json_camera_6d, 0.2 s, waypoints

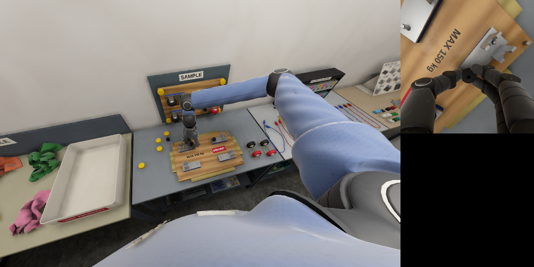R -59 75 954, 1 60 80, -78 -50 39, 16, tips 0 -20 176, 15 16 177, -15 20 178. Camera 865, 0 -61 -79
{"arm": {"position": [-0.059, 0.075, 0.954], "rotation": [-0.630, 0.622, -0.465, -0.777, -0.497, 0.387], "gripper": 0.016, "thumb": [0.000, -0.020, 0.176], "index": [0.015, 0.016, 0.177], "middle": [-0.015, 0.020, 0.178]}}

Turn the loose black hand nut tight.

{"arm": {"position": [-0.060, 0.074, 0.953], "rotation": [-0.933, 0.290, -0.214, -0.360, -0.745, 0.562], "gripper": 0.001, "thumb": [0.000, -0.004, 0.170], "index": [0.015, 0.006, 0.173], "middle": [-0.015, 0.008, 0.174]}}
